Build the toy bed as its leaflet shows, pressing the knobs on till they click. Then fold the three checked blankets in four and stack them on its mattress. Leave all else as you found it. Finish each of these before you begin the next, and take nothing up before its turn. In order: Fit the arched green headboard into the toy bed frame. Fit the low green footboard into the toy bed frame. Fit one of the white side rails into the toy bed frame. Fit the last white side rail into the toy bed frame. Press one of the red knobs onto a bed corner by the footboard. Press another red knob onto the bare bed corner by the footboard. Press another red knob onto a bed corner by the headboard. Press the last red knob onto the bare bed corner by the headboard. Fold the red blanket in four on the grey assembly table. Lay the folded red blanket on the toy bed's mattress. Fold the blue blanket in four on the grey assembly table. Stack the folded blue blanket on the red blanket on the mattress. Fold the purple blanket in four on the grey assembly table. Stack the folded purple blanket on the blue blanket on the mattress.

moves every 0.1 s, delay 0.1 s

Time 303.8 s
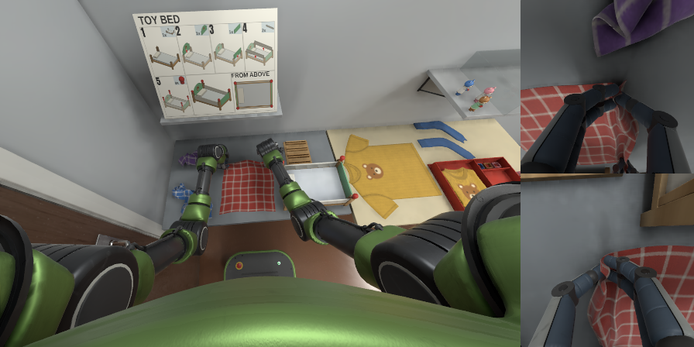C563 R511719380509600500513498401000t500492646i512504647m488504647e541648284 L455717373506600499519499598000t500519643i512507643m488507643e447652271

R498487494507499488500 L500480482507502491500
R499486492508499488500 L500480480506502491500
R499485488508499488500 L500480479506502491500
R500483485509499489500 L500481478506501491500
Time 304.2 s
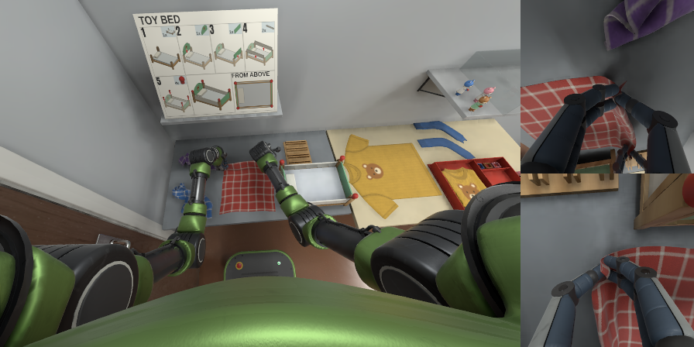C563 R511715378521597508515504401000t500492646i512504647m488504647e540649281 L455711369515599506520491598000t500519643i512507643m488507643e446654262

R500482482509499489500 L500482476507501492500
R500481479509499490500 L501484475508501493500
R501481477510499490500 L501487473509500494500
R501481474510499491500 L501490472509500494500
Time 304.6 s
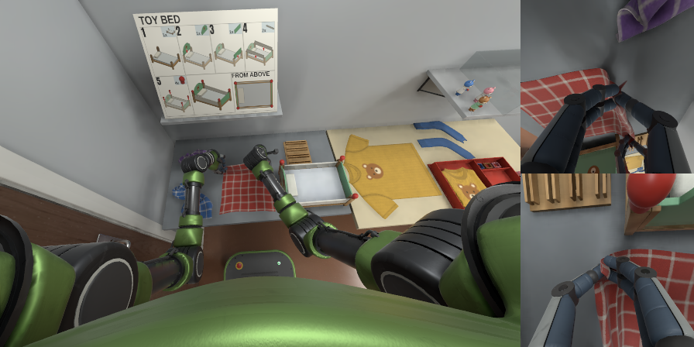C563 R511709373532593517517512402000t500492646i512504647m488504647e541652274 L455706362524596514520481596000t500519643i512507643m488507643e446656252

R502482471511498492500 L501492471509499494500
R502484469511498495500 L501492471510499494500
R502486467511497497500 L501493471510499495500
R502488466511497498500 L501493472510499495500
